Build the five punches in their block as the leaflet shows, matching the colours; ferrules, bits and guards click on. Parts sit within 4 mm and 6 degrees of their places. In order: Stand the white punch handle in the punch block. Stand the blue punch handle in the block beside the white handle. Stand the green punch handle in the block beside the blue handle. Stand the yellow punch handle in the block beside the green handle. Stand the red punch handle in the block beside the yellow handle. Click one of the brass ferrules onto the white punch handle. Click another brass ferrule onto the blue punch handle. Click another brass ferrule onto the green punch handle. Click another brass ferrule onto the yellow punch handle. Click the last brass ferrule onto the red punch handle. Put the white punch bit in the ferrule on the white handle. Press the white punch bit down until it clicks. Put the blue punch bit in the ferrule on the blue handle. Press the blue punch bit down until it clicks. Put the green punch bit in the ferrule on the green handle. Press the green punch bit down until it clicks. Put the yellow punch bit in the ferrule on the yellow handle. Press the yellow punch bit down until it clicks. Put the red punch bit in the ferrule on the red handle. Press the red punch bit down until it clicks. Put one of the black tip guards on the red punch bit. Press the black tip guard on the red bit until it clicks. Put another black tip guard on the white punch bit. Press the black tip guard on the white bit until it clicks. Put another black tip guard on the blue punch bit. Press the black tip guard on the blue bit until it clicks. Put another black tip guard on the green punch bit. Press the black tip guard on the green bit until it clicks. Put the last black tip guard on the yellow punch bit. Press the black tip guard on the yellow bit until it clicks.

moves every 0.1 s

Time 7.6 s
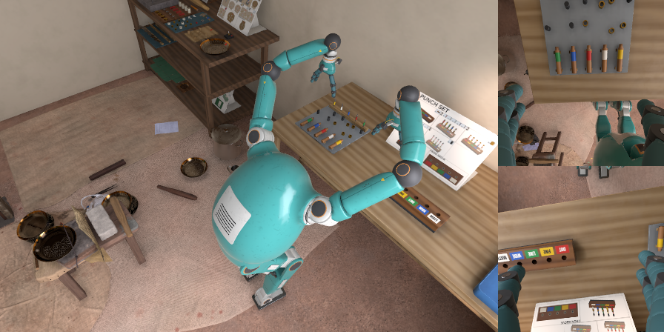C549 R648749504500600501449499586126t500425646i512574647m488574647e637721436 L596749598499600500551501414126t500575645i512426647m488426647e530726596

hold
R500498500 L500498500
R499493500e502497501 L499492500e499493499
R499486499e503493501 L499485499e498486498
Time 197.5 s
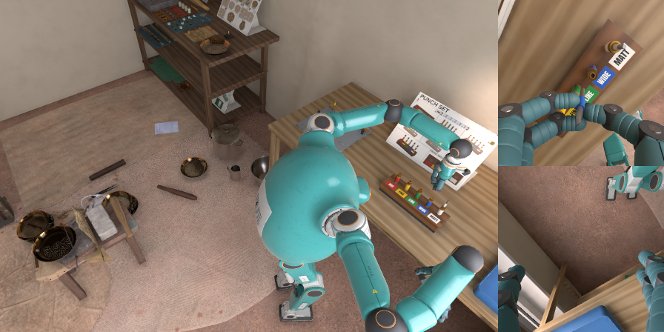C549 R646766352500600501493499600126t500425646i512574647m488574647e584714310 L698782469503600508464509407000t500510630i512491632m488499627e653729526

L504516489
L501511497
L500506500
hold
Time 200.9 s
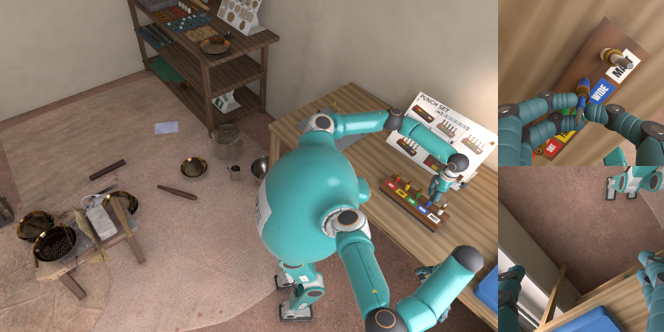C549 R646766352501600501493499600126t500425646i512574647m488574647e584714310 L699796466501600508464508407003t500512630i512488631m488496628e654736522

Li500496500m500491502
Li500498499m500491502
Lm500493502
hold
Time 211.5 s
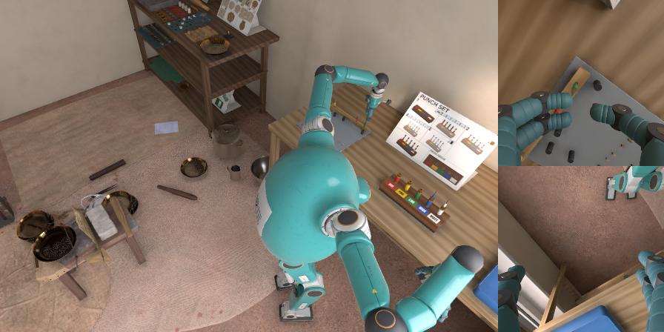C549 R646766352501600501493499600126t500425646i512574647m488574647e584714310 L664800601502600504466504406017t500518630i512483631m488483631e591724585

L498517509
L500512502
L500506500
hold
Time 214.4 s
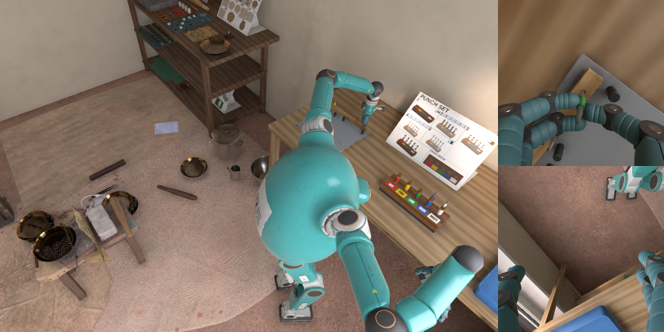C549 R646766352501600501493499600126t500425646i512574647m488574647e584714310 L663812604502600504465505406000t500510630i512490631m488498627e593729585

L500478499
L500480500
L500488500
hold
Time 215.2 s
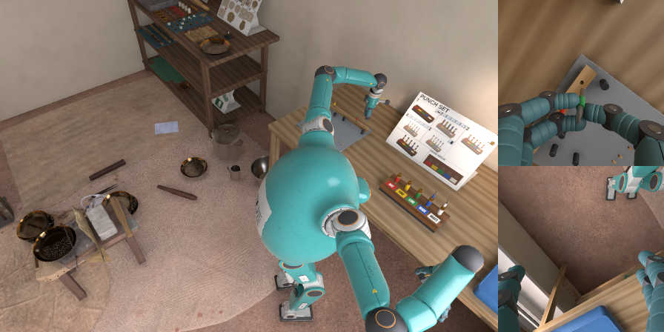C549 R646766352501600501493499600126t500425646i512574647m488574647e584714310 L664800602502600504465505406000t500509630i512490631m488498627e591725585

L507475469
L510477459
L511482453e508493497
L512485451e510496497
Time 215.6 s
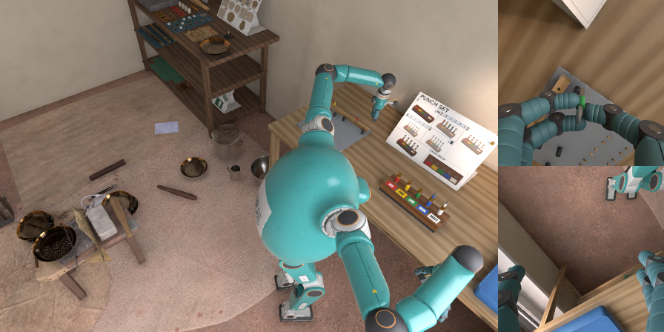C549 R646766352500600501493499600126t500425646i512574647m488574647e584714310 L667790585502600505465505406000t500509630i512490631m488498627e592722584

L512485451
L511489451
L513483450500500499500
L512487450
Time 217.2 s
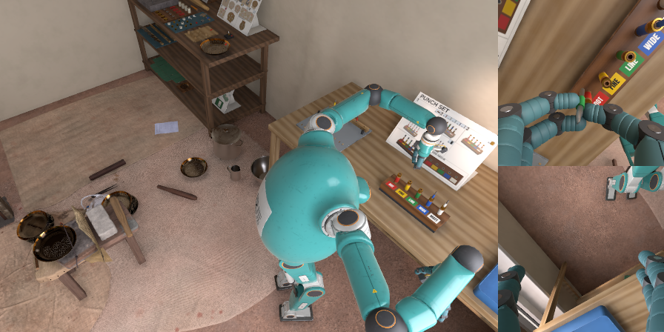C549 R646766352501600501493499600126t500425646i512574647m488574647e584714310 L686780498503600505464506407000t500509630i512490631m488498627e641729553

L511503451t500492496i500511494m500501500e524499461
L509509463
L506516477
L503516489
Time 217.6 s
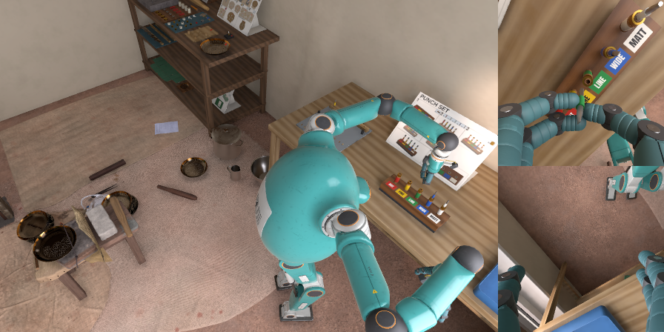C549 R646766352500600501493499600126t500425646i512574647m488574647e584714310 L691783479503600506465506407000t500509630i512490632m488498628e649730539

L500511497
L500506500
hold
hold
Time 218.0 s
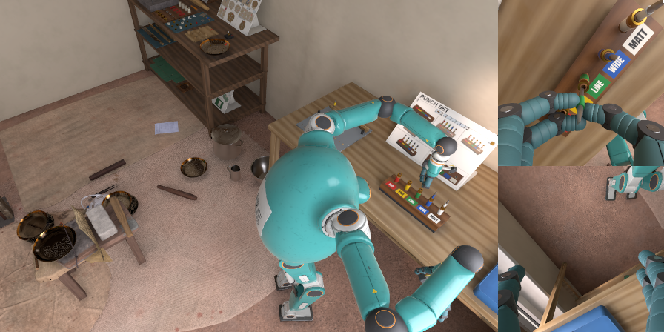C549 R646766352501600501493499600126t500425646i512574647m488574647e584714310 L691787478503600505464506407000t500509630i512490632m488498628e649732538

hold
L500501500
L500503500499500501500
L500505499498501501500
L500505499
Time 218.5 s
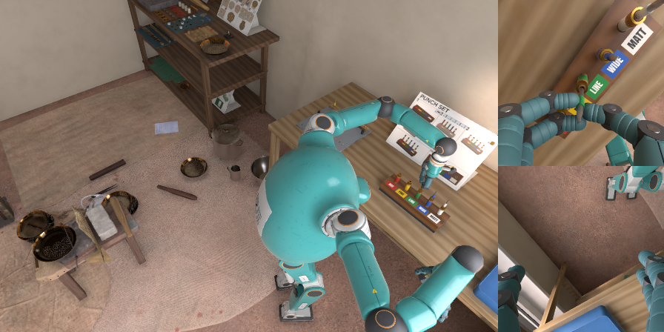C549 R646766352501600501493499600126t500425646i512574647m488574647e584714310 L691788477502600504464504407000t500509630i512490632m488498628e649733539

L500505500
L500506500
L500506500
L500506500
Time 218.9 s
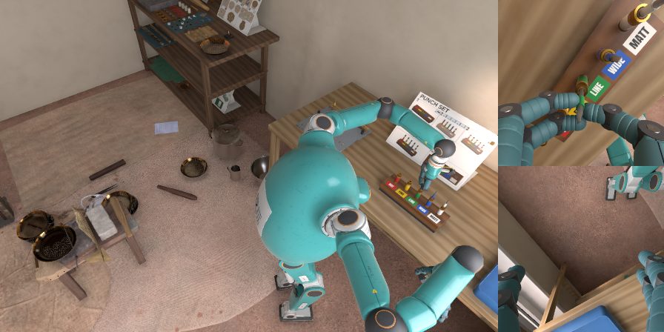C549 R646766352501600501493499600126t500425646i512574647m488574647e584714310 L691791477502600503464504407000t500509630i512490632m488498628e649734539

L500506500
L499506500
L500505500
L500505500
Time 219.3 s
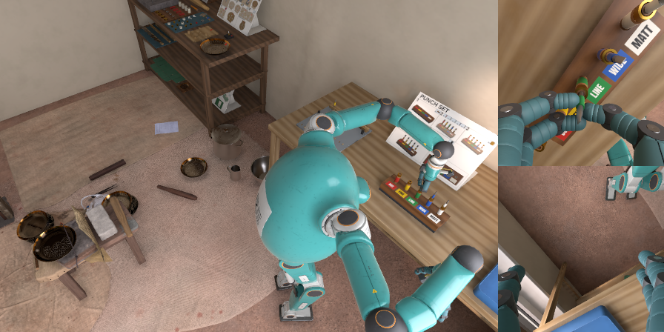C549 R646766352501600501493499600126t500425646i512574647m488574647e584714310 L691793477502600503464504407000t500509630i512490632m488498628e649736539

L500506500
L500506501
L500506501
L500505500
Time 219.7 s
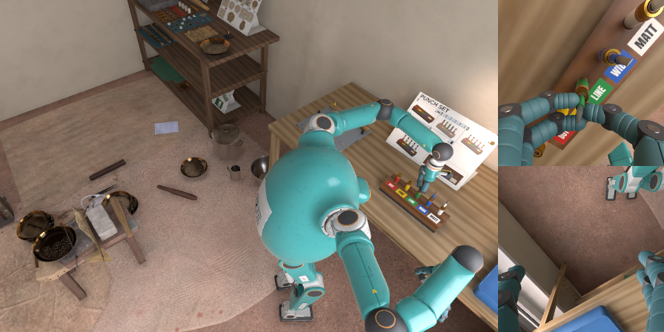C549 R646766352501600501493499600126t500425646i512574647m488574647e584714310 L691796477503600503464504407000t500509630i512490632m488498628e649737539

L500500500
hold
hold
hold
hold
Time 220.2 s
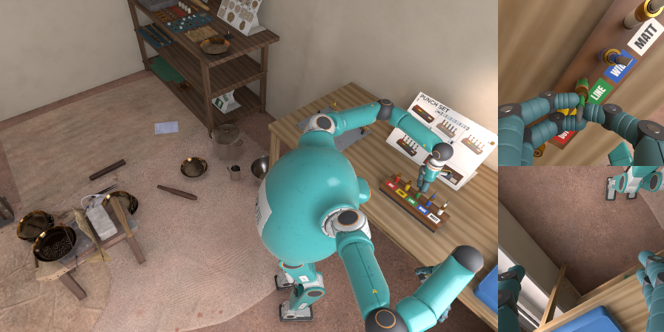C549 R646766352501600501493499600126t500425646i512574647m488574647e584714310 L691796477503600503464504407000t500509630i512490632m488498628e649737539

hold
Lt500494496i500510494
Lt500498499i500504498
Lt500501500i500499500m500499500
Lt500502500i500498500m500498500
Lt500504500i500496500m500496500
Lt500505500i500495500m500495500
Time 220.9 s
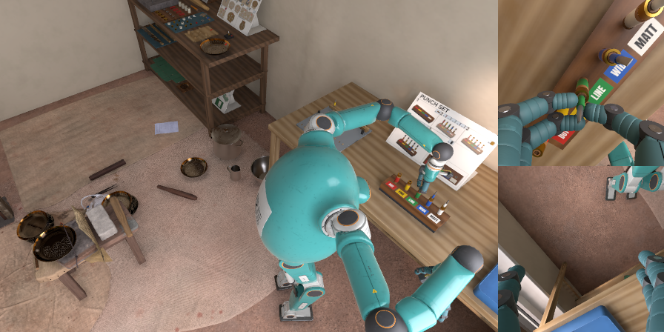C549 R646766352501600501493499600126t500425646i512574647m488574647e584714310 L691796477502600503464504407001t500511630i512489632m488497628e649737539

Lt500505500m500491502
Lt500503499i500499499m500492502
Lm500493502
hold
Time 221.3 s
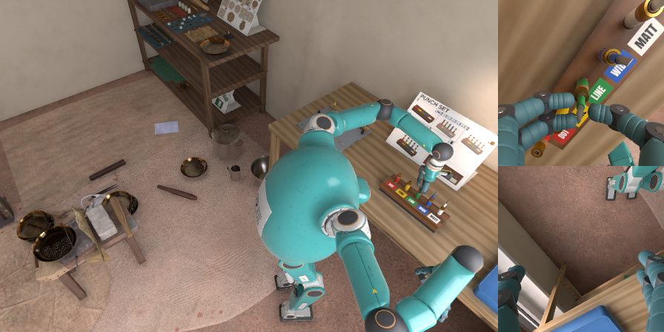C549 R646766352501600501493499600126t500425646i512574647m488574647e584714310 L691796477502600503464504407012t500516630i512485631m488488629e649737539

L500499500m500498501
L500491500
L499481500
L497478500501500501500
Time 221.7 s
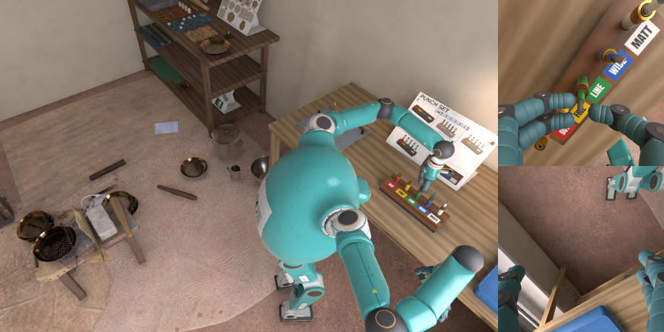C549 R646766352501600501493499600126t500425646i512574647m488574647e584714310 L691792477503600503464504407013t500516629i512485631m488486630e649735539

L495480500t500496500i500504500m500503500
L497488500t500495500i500505500m500505500
L499495500t500495500i500505500
L500501500501499501500t500496500i500505500m500505500
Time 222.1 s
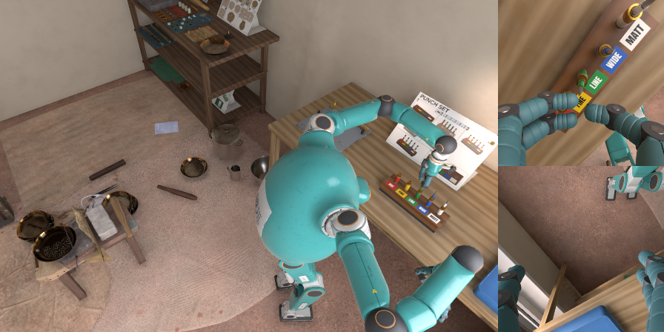C549 R646766352501600501493499600126t500425646i512574647m488574647e584714310 L689786478502600504464504407005t500512629i512490631m488490630e649732539

L500504500t500497500i500505500m500505500
L500509499500500500500t500497500i500505500m500505500
L500513500t500496500
L500516500t500500499i500500501m500501500
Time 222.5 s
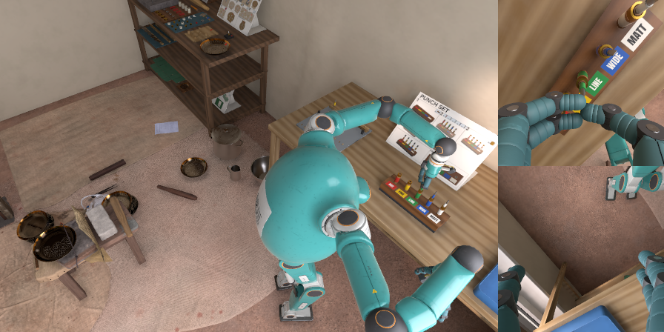C549 R646766352501600501493499600126t500425646i512574647m488574647e584714310 L690788477502600504464505407000t500508629i512498627m488495630e649733539

L499519501t500498498i500500502m500502499
L499518501t500499499i500498504m500501499
L499513500i500497507
L498499499
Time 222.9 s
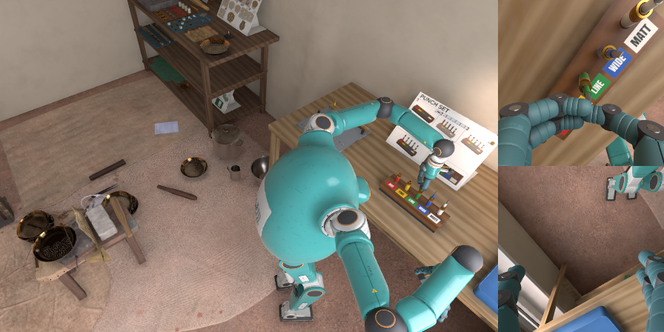C549 R646766352500600501493499600126t500425646i512574647m488574647e584714310 L690791478502600504465504407000t500508628i512501619m488496630e649734539

L498486499
L499486499
hold
hold
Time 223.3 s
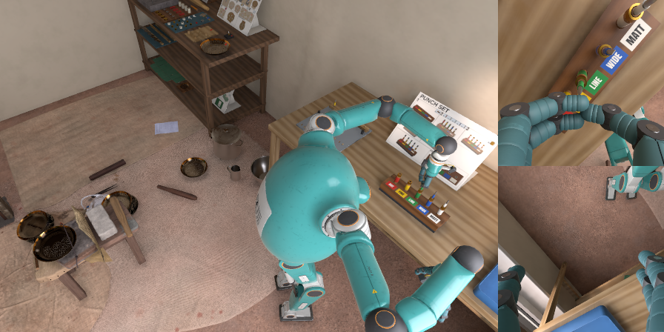C549 R646766352501600501493499600126t500425646i512574647m488574647e584714310 L689786477501600504464505407000t500508629i512498628m488496630e649732539

L500500500
L500499500
L499492503t500501500i500497501m500498501
L497486508t500506500i500491501m500492501
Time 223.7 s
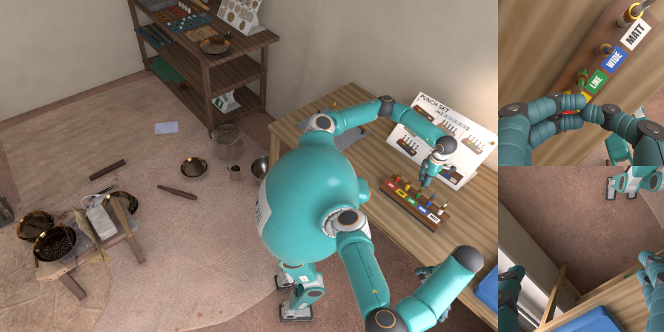C549 R646766352501600501493499600126t500425646i512574647m488574647e584714310 L689786478501600505464505407000t500508629i512497629m488496630e649731539

L492490522t500510501i500488501m500488501
L487498538i500489501
L483503547
L482504549i500497500m500497500
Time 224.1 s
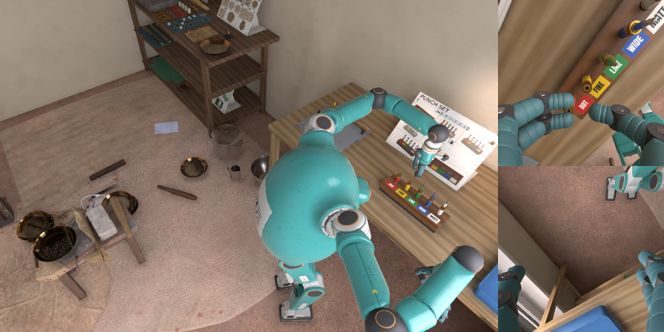C549 R646766352501600501493499600126t500425646i512574647m488574647e584714310 L684783492502600504464505407015t500517630i512484631m488485631e642730552

L481505550
L482505549501499500500
L482505549
L482505550
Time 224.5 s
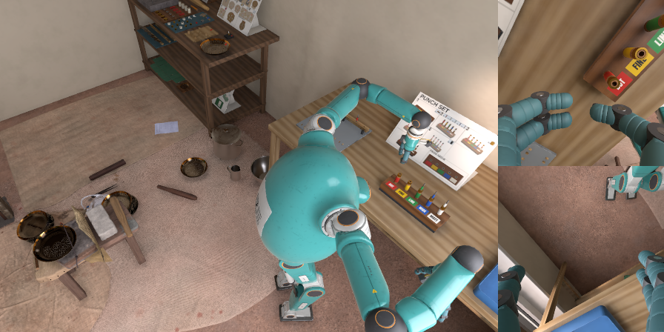C549 R646766352501600501493499600126t500425646i512574647m488574647e584714310 L676785514502600505465505406017t500518630i512484630m488483631e626729569

L482505550
L482505550
L481505550500499501500
L481504550
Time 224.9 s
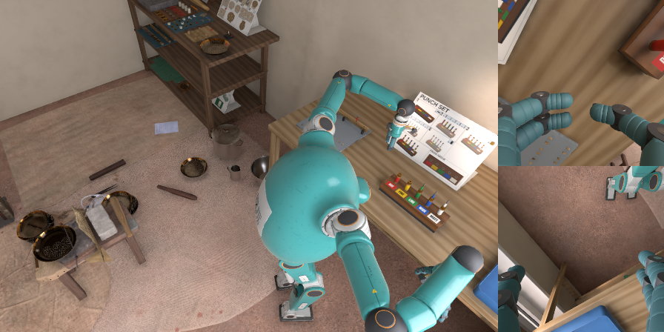C549 R646766352501600501493499600126t500425646i512574647m488574647e584714310 L669787537501600505466505406017t500518630i512483630m488483631e608726580

L482504549
L482505550
L482505549
L482505550
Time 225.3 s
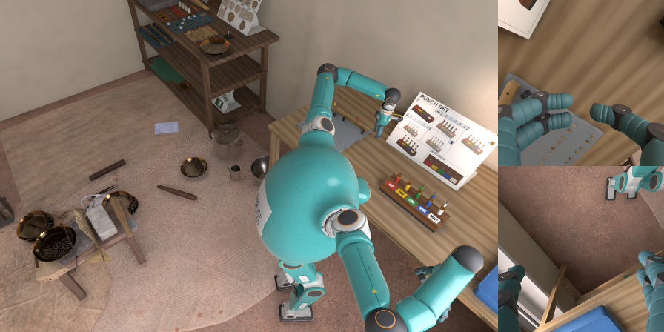C549 R646766352501600501493499600126t500425646i512574647m488574647e584714310 L661789559501600504466504406017t500518630i512483630m488483631e591721584

L481505550
L481504550501499500500
L482504550
L482504549
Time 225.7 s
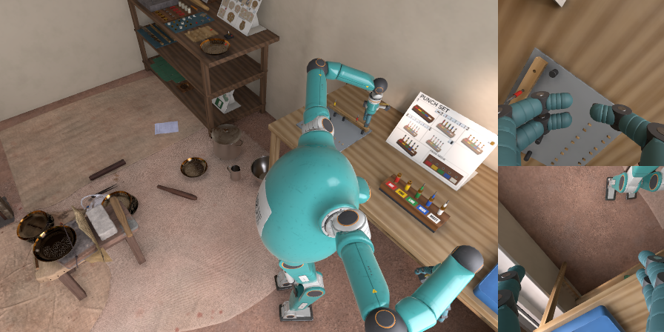C549 R646766352501600501493499600126t500425646i512574647m488574647e584714310 L653791581501600505467505406017t500518630i512483630m488483631e580715585

L482505549
L482504550
L481504550500499500500
L482505549
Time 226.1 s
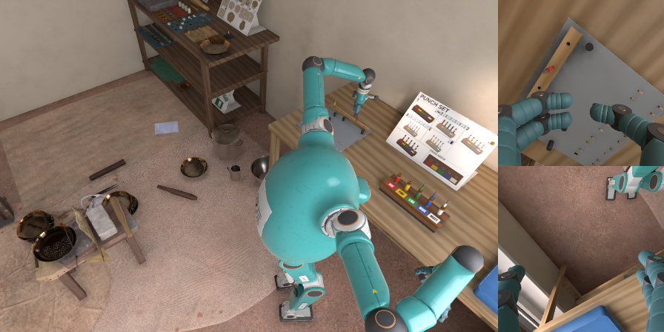C549 R646766352501600501493499600126t500425646i512574647m488574647e584714310 L645793603501600504467504406017t500518630i512483630m488483631e575712584

L482505549
L482504549
L481505550
L482505549
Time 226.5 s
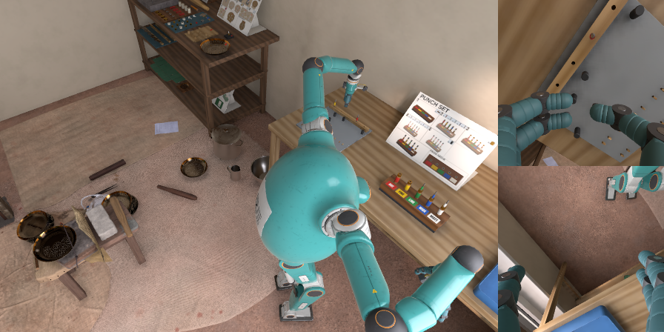C549 R646766352501600501493499600126t500425646i512574647m488574647e584714310 L638795623501600504468504405017t500518630i512483630m488483631e576715585

L482505549501499500500
L483507547
L486514537e520520503
L491519524
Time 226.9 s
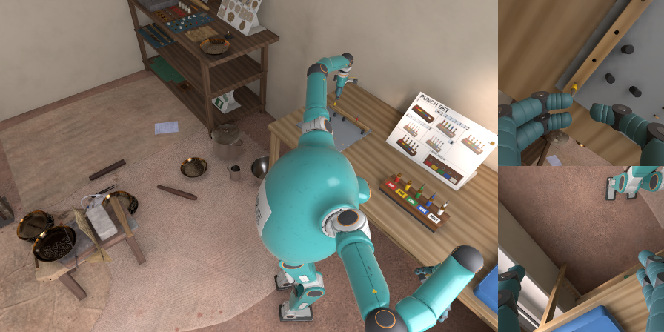C549 R646766352501600501493499600126t500425646i512574647m488574647e584714310 L631799644501600504469504405017t500518630i512483630m488483631e583724586

L497516512
L498513504
L499506501
hold
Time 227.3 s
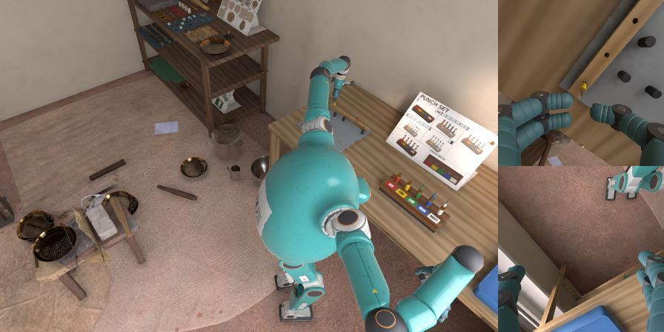C549 R646766352501600501493499600126t500425646i512574647m488574647e584714310 L629805648501600504469505405017t500518630i512483630m488483631e586728586

hold
L501505499
L501510499
L500515500500499500500
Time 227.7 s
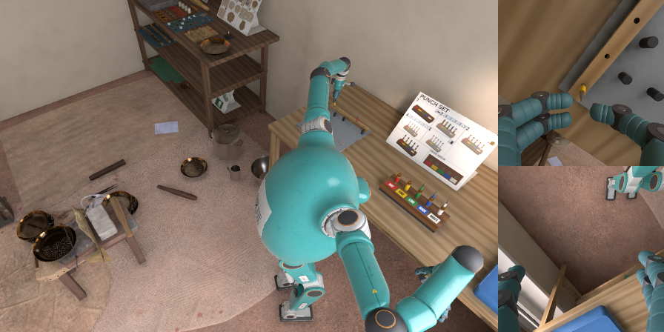C549 R646766352501600501493499600126t500425646i512574647m488574647e584714310 L630807648501600505468505405017t500518630i512483630m488483631e586728587

L500518500
L500518500
L500516500
L500510500
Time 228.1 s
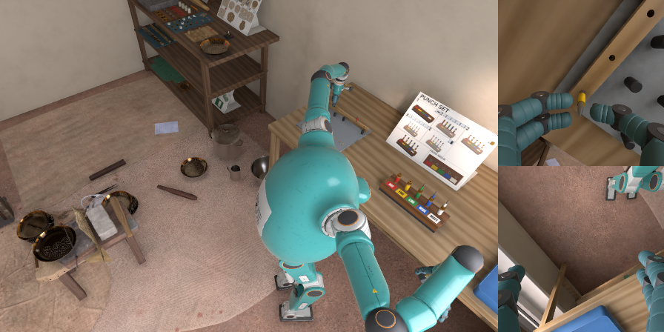C549 R646766352501600501493499600126t500425646i512574647m488574647e584714310 L629815648501600505469505405017t500518630i512483630m488483631e588733587

L501506500
L500503500
hold
hold
Lt500494500i500504500m500504500
